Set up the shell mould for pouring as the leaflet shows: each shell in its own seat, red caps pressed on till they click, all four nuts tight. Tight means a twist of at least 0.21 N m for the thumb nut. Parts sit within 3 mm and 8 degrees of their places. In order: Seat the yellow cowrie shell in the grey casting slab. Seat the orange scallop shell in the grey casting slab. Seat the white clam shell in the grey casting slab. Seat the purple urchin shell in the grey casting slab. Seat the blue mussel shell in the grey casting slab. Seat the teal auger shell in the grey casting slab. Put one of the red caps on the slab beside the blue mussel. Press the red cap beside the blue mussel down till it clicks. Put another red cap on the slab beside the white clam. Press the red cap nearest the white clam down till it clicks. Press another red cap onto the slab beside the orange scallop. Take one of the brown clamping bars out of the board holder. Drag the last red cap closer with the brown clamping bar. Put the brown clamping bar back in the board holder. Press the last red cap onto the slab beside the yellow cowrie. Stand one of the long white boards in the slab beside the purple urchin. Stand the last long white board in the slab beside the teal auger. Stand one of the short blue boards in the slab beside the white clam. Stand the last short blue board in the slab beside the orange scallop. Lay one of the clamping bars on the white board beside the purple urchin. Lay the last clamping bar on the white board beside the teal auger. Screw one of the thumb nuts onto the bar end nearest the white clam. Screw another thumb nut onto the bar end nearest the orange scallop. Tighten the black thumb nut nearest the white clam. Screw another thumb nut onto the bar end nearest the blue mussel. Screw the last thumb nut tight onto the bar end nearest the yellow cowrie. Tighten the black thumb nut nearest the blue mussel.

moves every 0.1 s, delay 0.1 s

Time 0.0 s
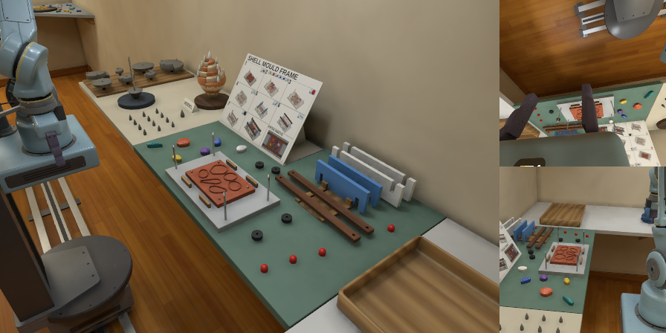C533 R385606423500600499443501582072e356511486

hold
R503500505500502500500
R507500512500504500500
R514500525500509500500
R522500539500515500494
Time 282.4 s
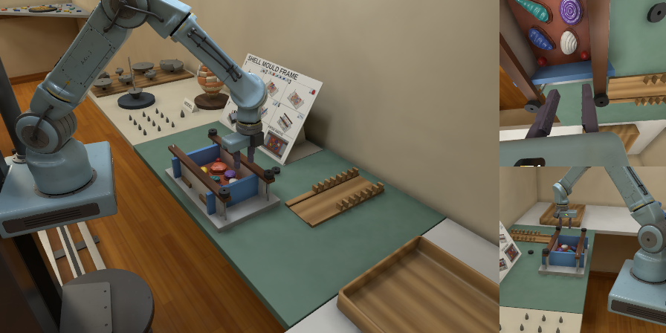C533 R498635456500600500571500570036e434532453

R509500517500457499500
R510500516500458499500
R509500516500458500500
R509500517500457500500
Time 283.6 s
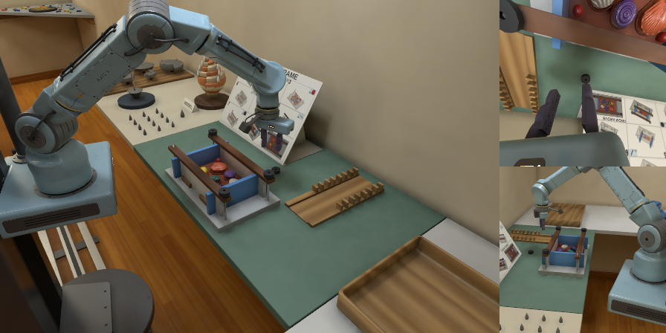C533 R511635477500600500409500541036e445543449

R510517516500458499500e515521500
R510528516500459499500
R508534515500462500500
R507529512501471500500
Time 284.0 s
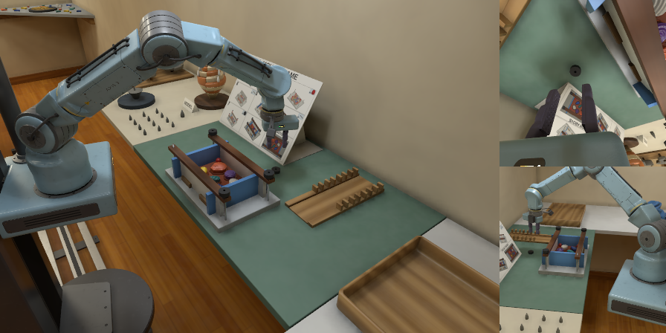C533 R515642484500600500402500479036e451553448

R504519508501482500500
R502509503500491499500
hold
hold
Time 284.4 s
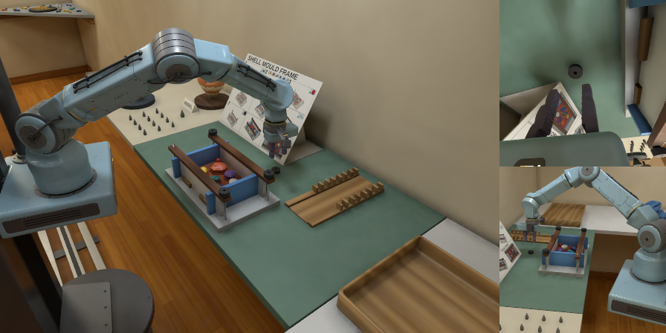C533 R517651488500600500414500449036e455560450

R500500499
hold
hold
R498511501500500501500
R497522501
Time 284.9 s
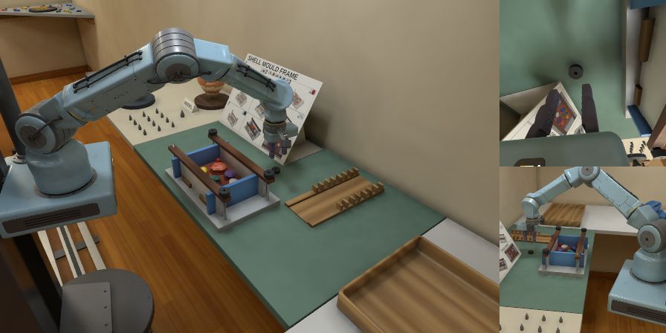C533 R517651488500600500414500449036e455560450

R498529501
R499527500
R500522500
R500515500
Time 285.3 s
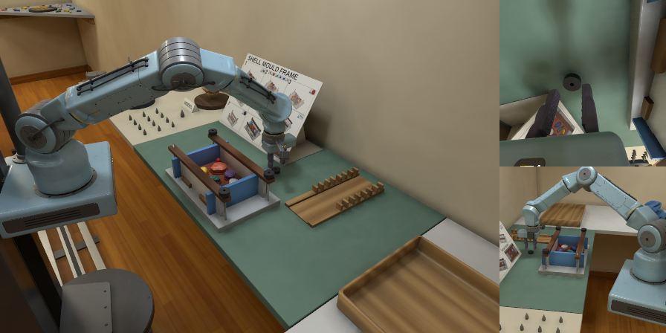C533 R516662488499600500414499449036e458566450

R500507500
hold
hold
R500500500500500500464
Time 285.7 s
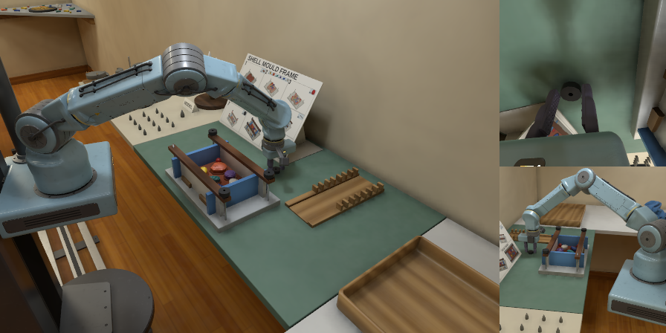C533 R516666488499600500414499449036e459568451

hold
hold
hold
hold
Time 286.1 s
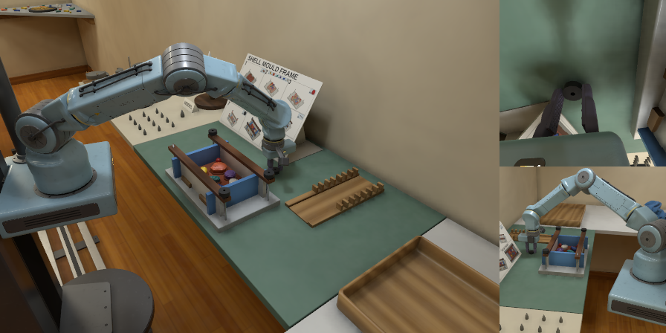C533 R516666488499600500414499449028e459568451

hold
R499492500
R497481500500499500500
R487466500500497500500
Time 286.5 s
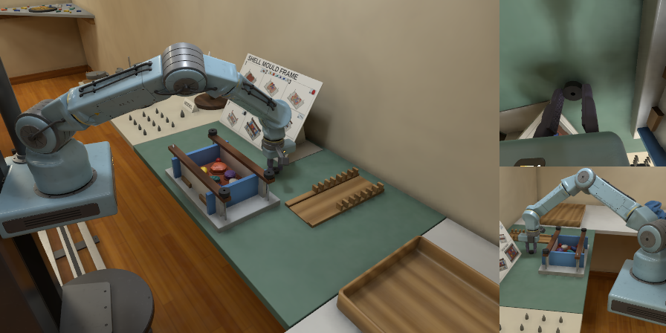C533 R516665488499600500414499449028e459568451

R473456499500496500500
R456451499500494500500e468448484
R443452498500491500500
R437459498500490501500
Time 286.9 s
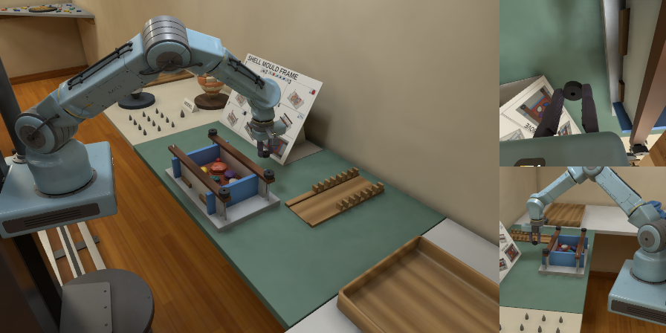C533 R504647488500600500417500444028e450551446

R434469498500490501500
R434483497499490501500
R435494497499490501500
R436499498500490501500
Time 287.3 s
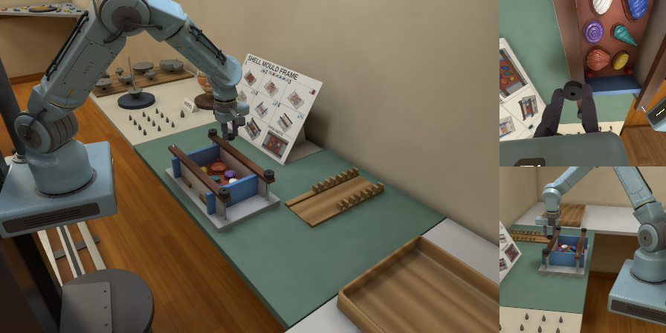C533 R477634487500600500426500432028e431530443

R436500498500491501500
R438501498500491501500e469480502
R443501498500491501500e471483503
R457501498500493500500e477488504
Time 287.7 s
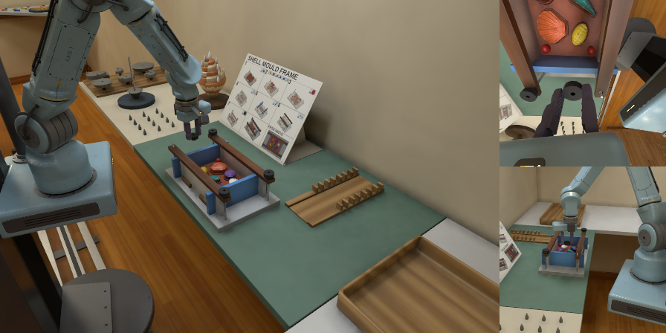C533 R449633486500600500437500422028e417520444

R472501499500496500500e486492503
R487501500500498501500e494497501
R496500500e499499500
hold
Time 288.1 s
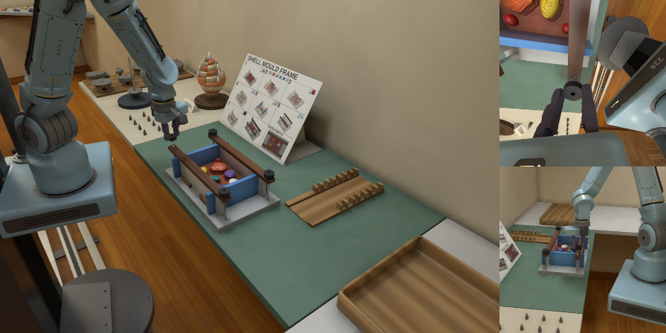C533 R436633486500600500443500418028e409516445

hold
hold
R500502501
R500504502
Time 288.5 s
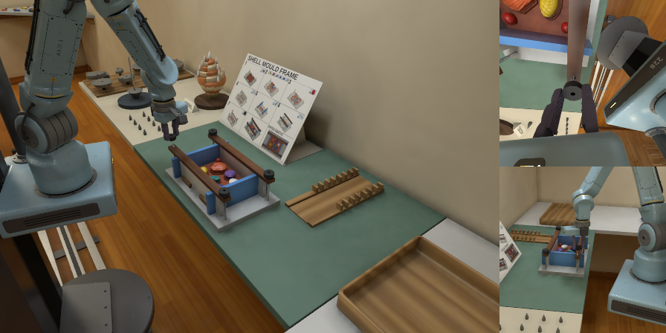C533 R436633486499600500443500418028e410516445

R501505502
R501505501
R500505501
R500505502
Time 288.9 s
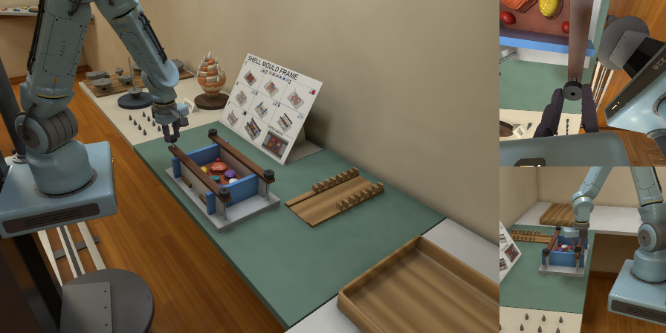C533 R436635486499600500443500418028e412517446

R500505501501501499500
R500505500
R500505500500500500500
R500505501
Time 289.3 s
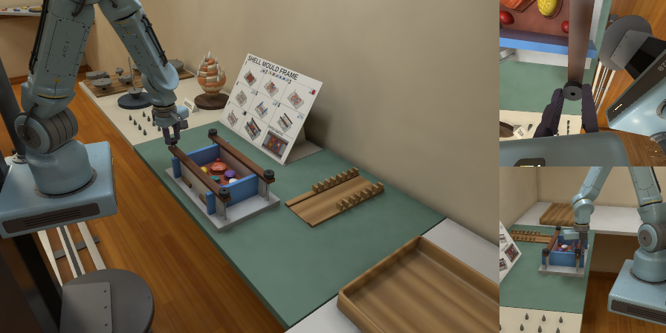C533 R436638487500600501442501418028e414518447

R500505501
R500505501
hold
R500500500500500500500
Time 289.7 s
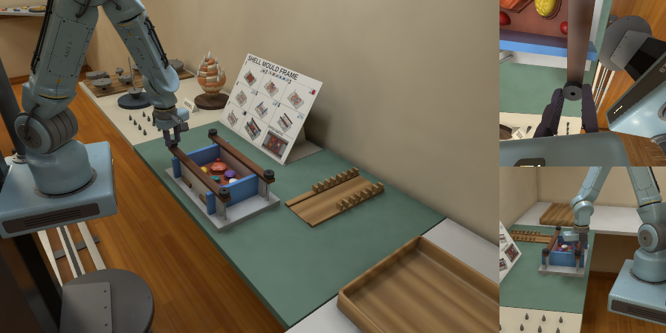C533 R436639487500600500442500418028e415519448

R500500501
hold
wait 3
R498500503501523500500
R496501505501547500500
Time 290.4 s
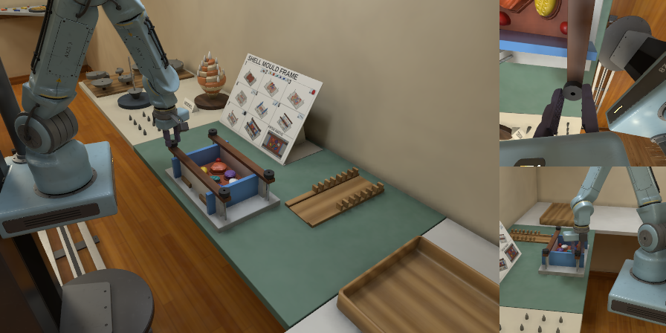C533 R436639487500600500442500418028e415519448

R496501507500555500500
R497501507500555500500
R499501508500555500500
R500501508500557500500
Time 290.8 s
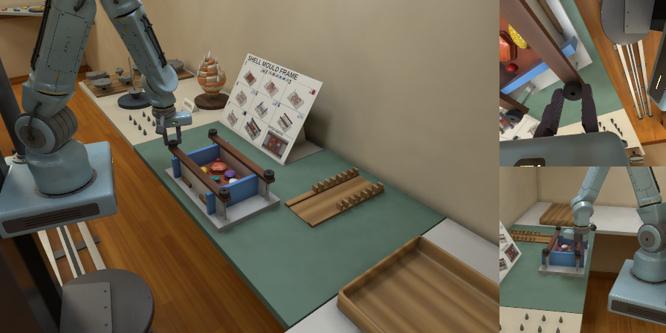C533 R435639489500600500402500480028e412516456

R502501508500557500500
R503501507500556500500
R505501506500555500500
R506501505500556500500
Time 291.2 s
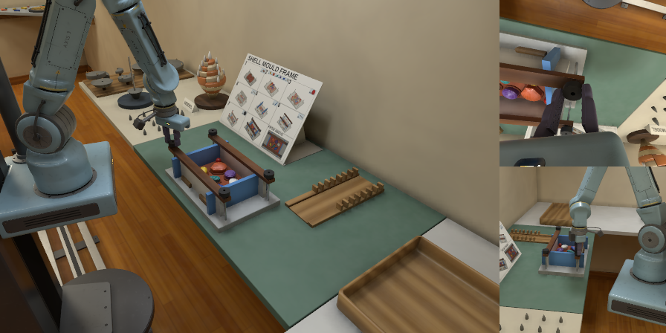C533 R435639492500600500421500561028e409515464

R506501504500556500500
R507501503500557500500
R507501501500556500500
R507501499500556500500
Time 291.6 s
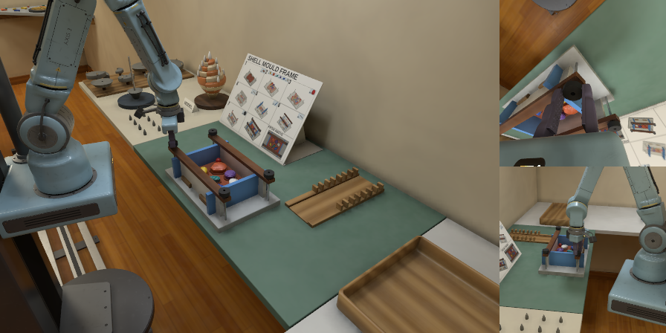C533 R438639493500600500492500600028e407515470

R506501498500556500500
R505501497500556501500
R504501496500557501500
R503501495499556501500
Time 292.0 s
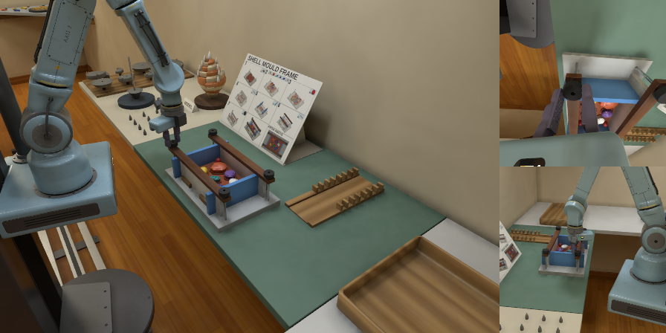C533 R441639492500600501570499572028e406516476

R501501494499556501500e498501509
R500502494500556501500
R498502494500557501500
R496502494499556501500
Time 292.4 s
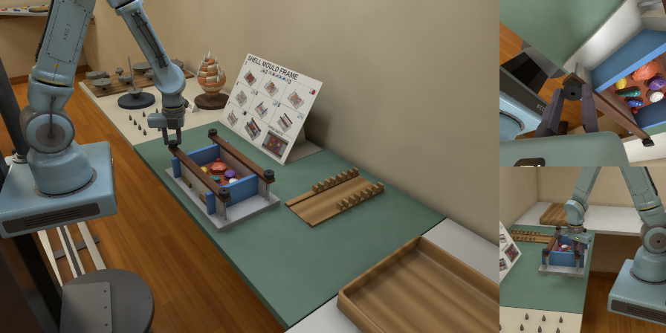C533 R442639489500600501600500495028e404516480

R495502495499556501500
R493502496500555501500
R492502497500556501500
R492502498500552502510
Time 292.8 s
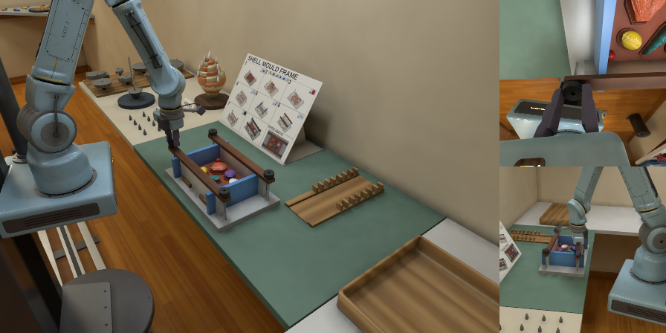C533 R441639487501600500563500422028e401516485

R494502500500532502507
R496502501500511501500
hold
R499501502500496501500
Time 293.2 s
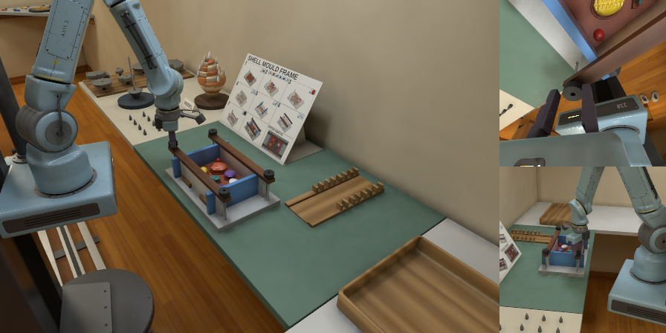C533 R439639486501600500517500401035e399517490

R502502501500476501500
R505503502501454500500
R507503504501444500500
R506501505501444500500e511499483
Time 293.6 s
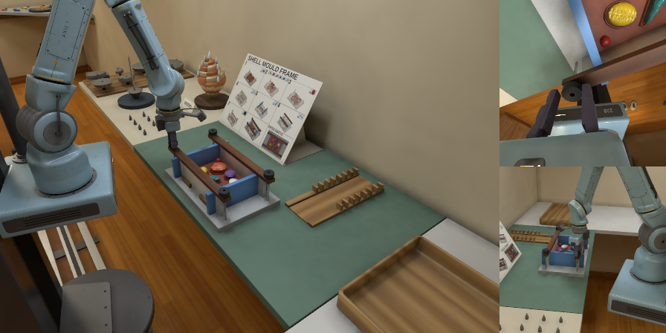C533 R440640486500600500549500413035e401517487

R505500507501444500500e510499483
R503500508501443500500
R501500508501444500500
R500500508501445500500
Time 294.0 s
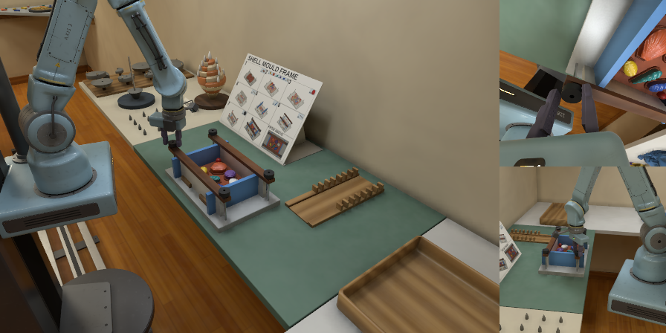C533 R442641489500600500598500480035e405517481

R499500508500445499500
R497500508500444499500
R495500506500444500500
R494500504500445500500
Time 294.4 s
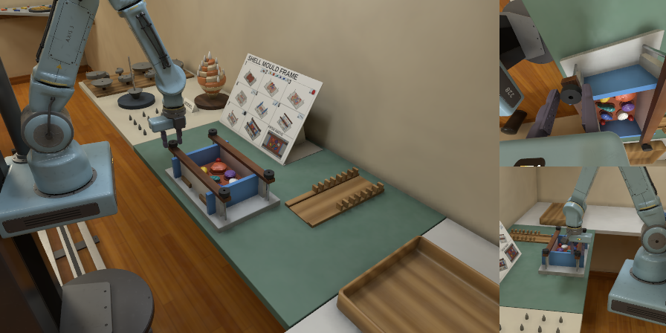C533 R442641493500600500580500560035e407516477

R493500503500445500500
R492499502500445500500
R492500500500444500500
R492500499500444500500e504500483
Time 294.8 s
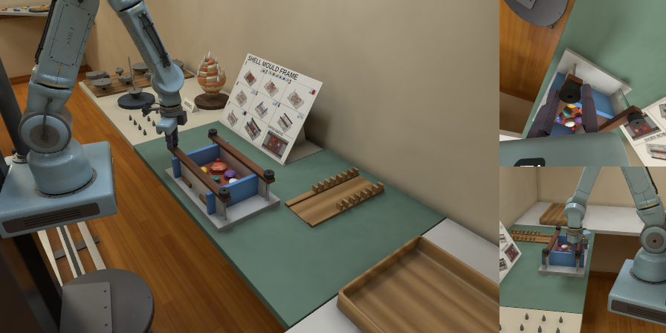C533 R439641494500600500509500600035e408516472

R492500497500445500500e505500482
R493500495501445500500e504500484
R494500494501445500500e504500485
R496500493500444500500e505501483
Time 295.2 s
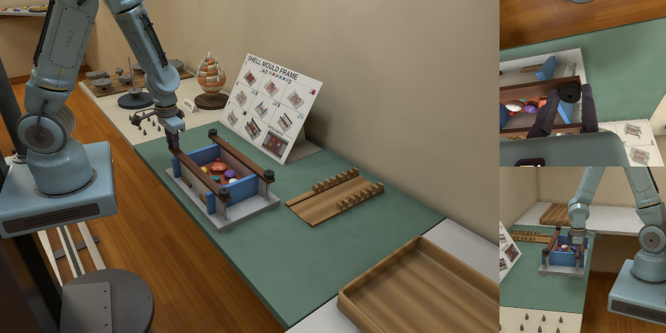C533 R435641493500600500431500572035e410516466

R498500492500445500500
R499500491500445500500
R501500491500445500500
R502500493500445500500
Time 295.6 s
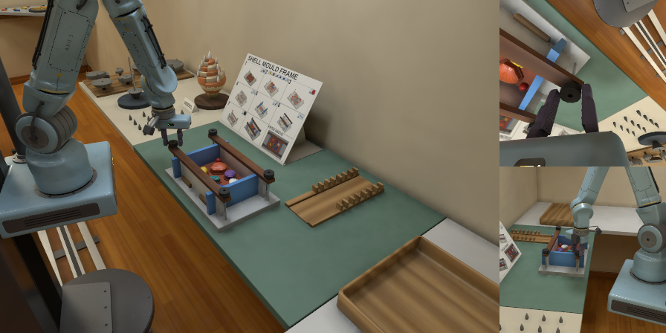C533 R434641489500600500400500496035e412517458

R505500494500446500500
R507500496500449500465
R505500498500467500500
R502500500500488500500
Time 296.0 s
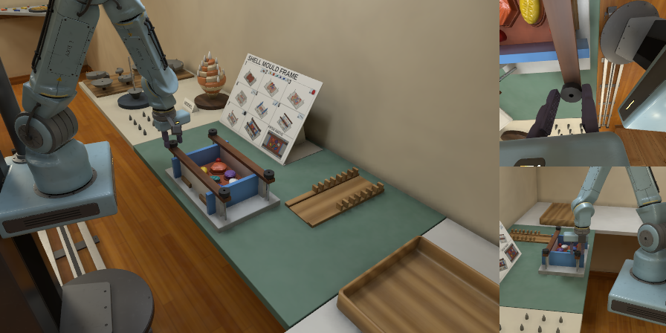C533 R436640487500600500434500425034e416519450

R500500500
hold
hold
R498500502500524500500
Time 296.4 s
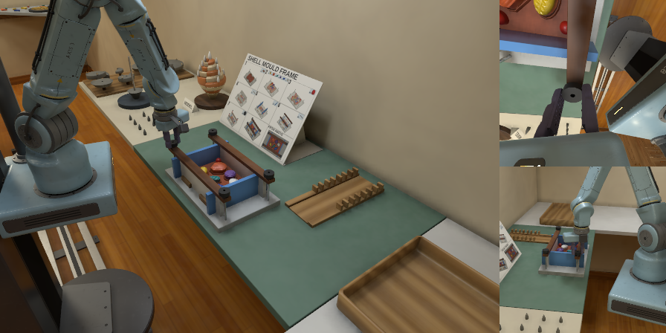C533 R436640487500600500443500418027e417519449

R496501504500547500500
R496501506500555500500
R497500506500555500500
R499500507500555500500
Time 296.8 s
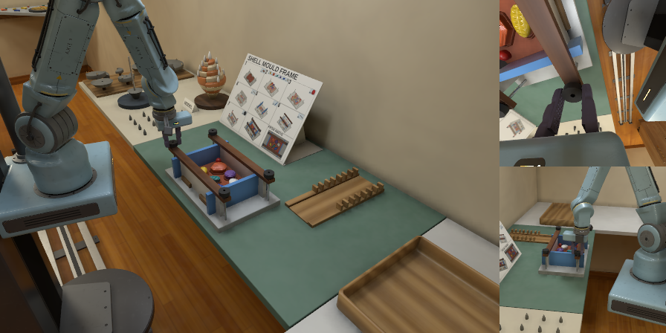C533 R435641488500600500408500461027e414517455

R500500507500556500500
R501500507500556500500
R502501506500556500500
R503501506500556500500
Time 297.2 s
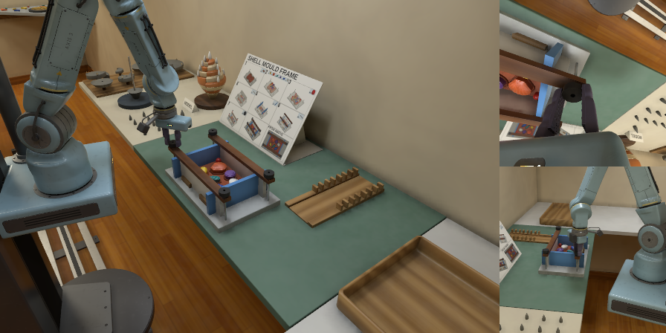C533 R435641491500600500410500543027e411516463

R504501505500555500500
R505501504500555500500
R505501502500556500500e498501511
R506501501500556501500
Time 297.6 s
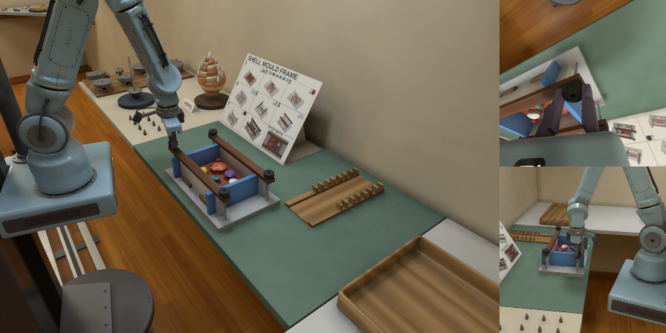C533 R437641493500600500472500596027e409516469

R505501500500556501500
R505501499500556501500
R504501498500556501500
R503501497500555501500
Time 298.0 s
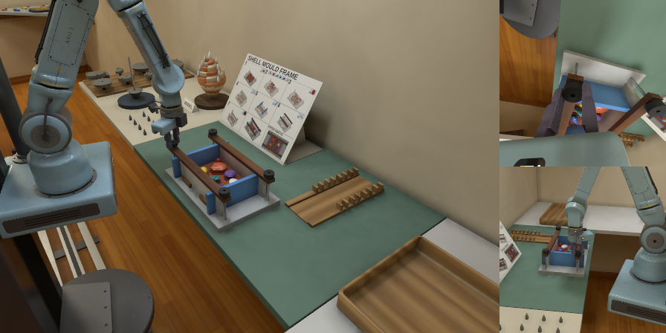C533 R440641492500600500554499584027e407516474

R502501496500556501500
R501501495500556501500
R500501495500556501500
R498502495500555502500
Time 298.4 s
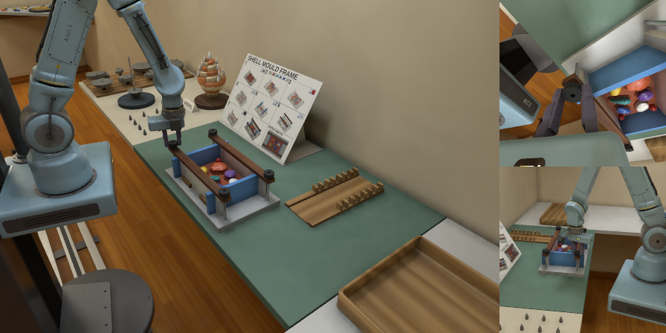C533 R442640490501600500599499516027e405516479

R497502495500556502500
R495502496500556502500
R494502497500556502500
R493502498500556502500e495502513
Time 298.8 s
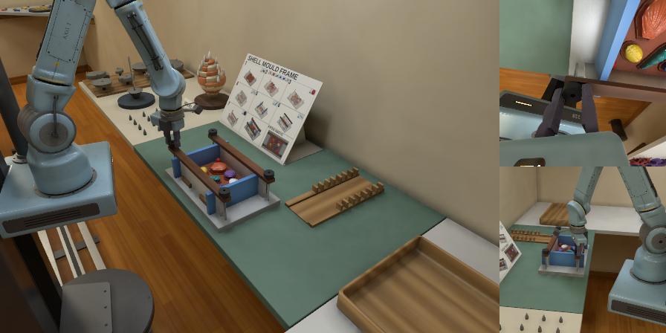C533 R441640487501600500578499437027e403517484

R493502499500552502510e495503512
R495502500500533502509
R497502501
hold
